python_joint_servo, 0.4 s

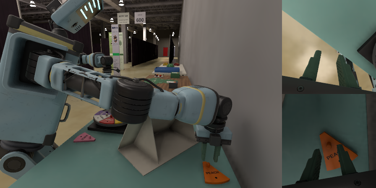R joints 93 54 -80 60 -97 80 -49, 565 -506 52, 0 0 -100, 81 -59 0, 32. L joints 110 71 -90 132 89 -89 -130, 364 301 163, -1 -1 -100, -19 -98 1, 32. Torso joints 445. Base. Camera 135 -846 433, 39 88 -27, 92 -40 0
right.servo_j([1.631, 0.942, -1.397, 1.040, -1.688, 1.397, -0.849])
right.gripper.move(0.032)
left.servo_j([1.922, 1.235, -1.570, 2.296, 1.553, -1.549, -2.277])
left.gripper.move(0.032)
torso.move(0.445)
base.move(0.000, 0.000, 0.000)

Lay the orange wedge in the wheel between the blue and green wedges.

right.servo_j([1.589, 0.917, -1.401, 0.997, -1.690, 1.347, -0.889])
